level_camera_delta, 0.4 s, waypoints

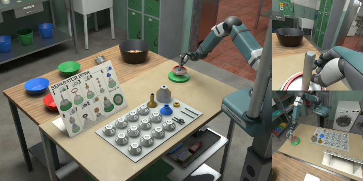R 311 1073 1948, -50 85 15, 12 -10 99, 12, tips 16 33 124, 24 61 126, 7 60 125. Base. Camera 1158, 0 55 83, 100 0 0

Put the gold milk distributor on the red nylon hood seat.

R500481500500500500518t499490500i499509500m500511500 B500500500
